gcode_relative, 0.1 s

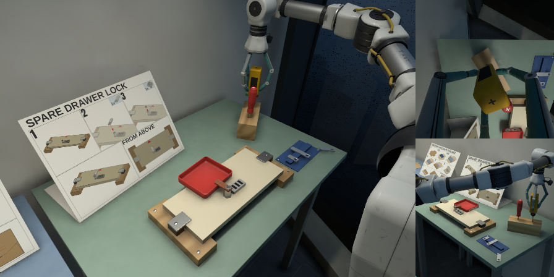R 657 -435 161, -1 -1 -100, -88 48 0, 42, tips 0 -24 198, 27 20 198, -21 12 199. Base. Camera 84 406 625, 56 -59 -58, -71 -71 3

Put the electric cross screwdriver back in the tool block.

G91 G1 X-0.7 Y-0.4 Z-3.3 A-0.1 B-0.1 C0.0 S44.5
M100 (base) 0.4 -0.4 0.0
